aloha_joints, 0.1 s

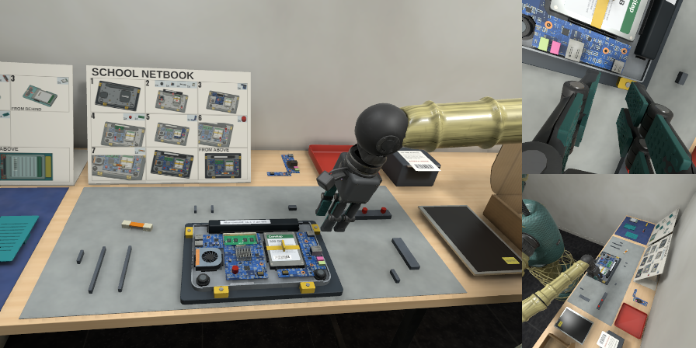R joints 110 58 70 129 -96 -73 -8, 622 -201 85, 24 6 -97, 96 -19 22, 30. Torso joints 543. Camera 135 186 540, 78 -35 -52, -36 -93 8
[1.923, 1.012, 1.213, 2.253, -1.673, -1.270, -0.140, 0.27, 0.543]

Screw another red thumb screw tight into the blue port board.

[1.939, 1.072, 1.180, 2.234, -1.787, -1.292, -0.247, 0.28, 0.543]
